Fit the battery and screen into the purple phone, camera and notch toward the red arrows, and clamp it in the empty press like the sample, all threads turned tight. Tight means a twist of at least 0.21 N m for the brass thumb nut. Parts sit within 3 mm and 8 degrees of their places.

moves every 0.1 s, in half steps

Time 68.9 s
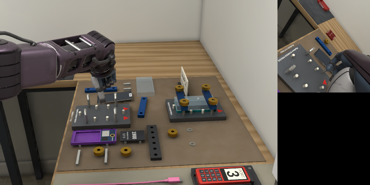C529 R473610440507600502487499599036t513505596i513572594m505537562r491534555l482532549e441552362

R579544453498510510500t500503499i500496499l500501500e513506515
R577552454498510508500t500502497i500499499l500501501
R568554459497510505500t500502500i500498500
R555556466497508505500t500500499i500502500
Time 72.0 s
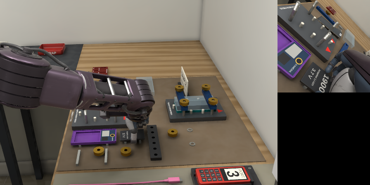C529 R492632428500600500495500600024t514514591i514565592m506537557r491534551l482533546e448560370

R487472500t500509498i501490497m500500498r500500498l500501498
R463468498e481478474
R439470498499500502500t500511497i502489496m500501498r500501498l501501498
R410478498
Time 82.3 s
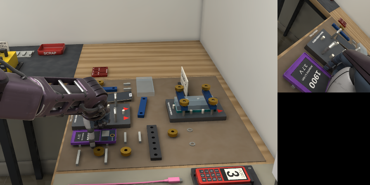C529 R466631427500600499495501600043t513501605i513577606m505537563r492534555l483533550e435558357

hold
Rt500503500i500497500
Rt500503500i500497500
Ri500497500
Rt500503500i500497500
Ri500501500
Rt500499500
Rt500502500i500496500m500500499
Rt500507500i500491500m500500497r499500498l500500498
Rt500511500i500487500
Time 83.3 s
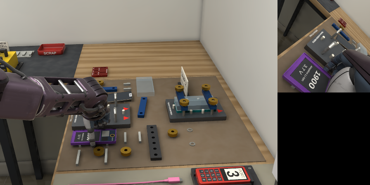C529 R466631427500600499495501600037t513505605i513572606m505537561r492534554l482533549e435558357

Rm500500497r500500497
R499490502t501512499i501489499m500500497l501500498
R499476502r500500498
R500454509m500500497r500500498l501500498
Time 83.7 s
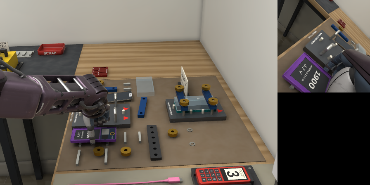C529 R466628427500600499495501600036t513506605i513572605m505537557r492534552l483533547e434558356

R500436518t500511500r500500498l500500498
R501424536
R504418557m500500498r500500498l500500498
R504428577
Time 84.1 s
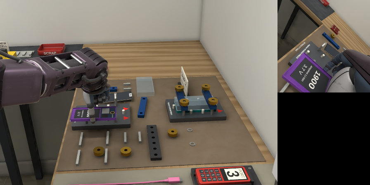C529 R467614435500600499495501600036t513506605i513572605m505537555r492533550l482533545e435555357

R505448588e553476551
R506480587m500501498r500501498l500501499e554478554
R506508578
R503538559
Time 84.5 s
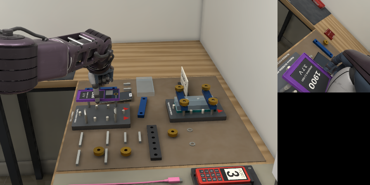C529 R468611450500600499495501600036t513506605i513572605m505538553r492534548l482534543e446552367

R501558540
R499566526r499501499l500501499
R500558513
R497540505
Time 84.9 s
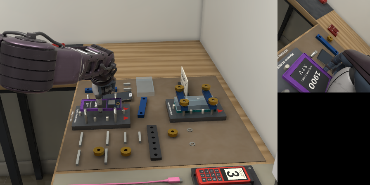C529 R468623455500600499495501600036t513506605i513572605m505538553r491535547l482535543e451555374

hold
R497504501
hold
hold
R499504502501500498500
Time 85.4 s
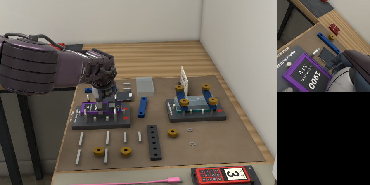C529 R468624455500600499495501600036t513506605i513572605m505538553r491535547l482535543e451556374

R497508501
R498510499
R498506499
R499506502
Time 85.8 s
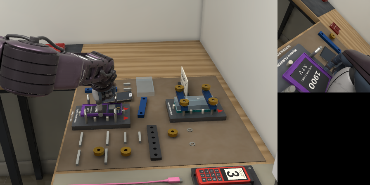C529 R468626455501600500495500600036t513506605i513572605m505538553r491535547l482535543e451557374

R499504502
R499506502
R497504501
R497504501
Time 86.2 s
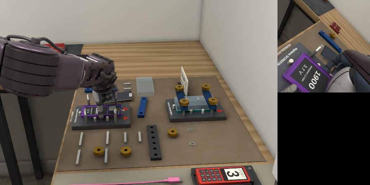C529 R469627455501600500495500600036t513506605i513572605m505538553r491535547l482535543e451557375

hold
hold
hold
R499504502
R499508502t501509500i500492500r500501500
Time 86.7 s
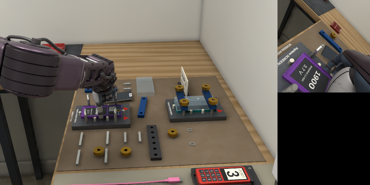C529 R468628455501600500495500600036t513506605i513572605m505538553r491535547l482535543e451558375

R497508501t500503500i500497500
Rt500499500i500501500r500499500
R497502501t500497500i500503500r500499500
Rt500497500i500504500
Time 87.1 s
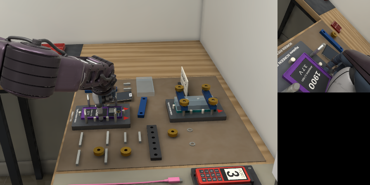C529 R468629455501600500495500600038t513504605i513573605m505538553r491535547l482535543e451558375

hold
Rt500498500
hold
R499498502i501501500
R498482504e502484501
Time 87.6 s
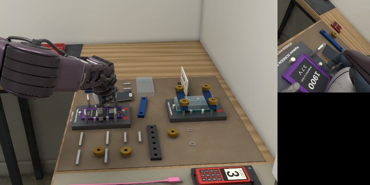C529 R468629455501600500495500600043t513501605i513576605m505538553r491535547l482535543e451558375

R500462509t500501500e500478500
R503444526499498497500i500501500m500499504r500500503l500499503
R509438546500498496500i499501500m500500505r500499503l500499502
R515446571499498493500m500500505r500499506l500499505
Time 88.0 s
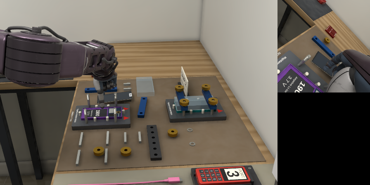C529 R470619460503600500494500600043t513502605i513577605m505538556r492534550l482534545e453554377

R519460588499498493500m500500505l500499503
R520482595500498491500m500499504
R519502591502498492500m500499504r500500502l500500501
R515526573501498494500r500500502l501500501e524506571
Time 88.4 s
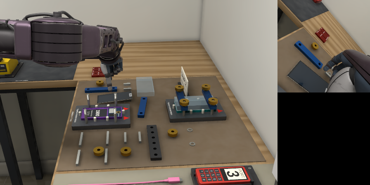C529 R474616478507600499493501600042t513502605i513577605m505537562r492533554l481533548e460552392

R511542556502498496500l501500501e519514564
R506550534l501500501e512520541
R502546519502500496500l500500501
R497530505l500500501
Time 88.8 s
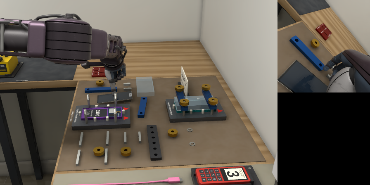C529 R476625484509600500492501600042t513502605i513577605m505537562r492533555l482533549e462555401

R497512501l500500501
hold
hold
hold
R500510500498500499500
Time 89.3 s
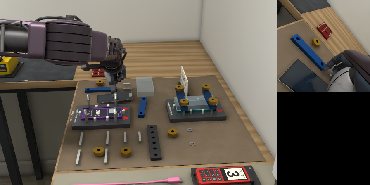C529 R476626484509600500492500600042t513502605i513577605m505537562r492533555l482533550e462556401

R500524500
R500532500
R497528501
R497518501
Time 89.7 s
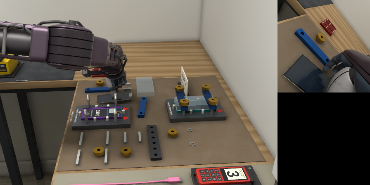C529 R476632484510600500492501600042t513502605i513577605m505537562r492533555l482533550e463559402

hold
hold
Rt500503500i500495500
hold
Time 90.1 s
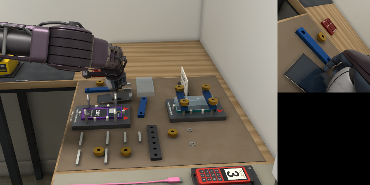C529 R476632484510600500492501600040t513503605i513575605m505537562r492533555l482533550e463559403

Ri500495500
Rt500502500i500495500
Rt500502500i500495500
Rt500502500i500495500
Rt500501500i500498500
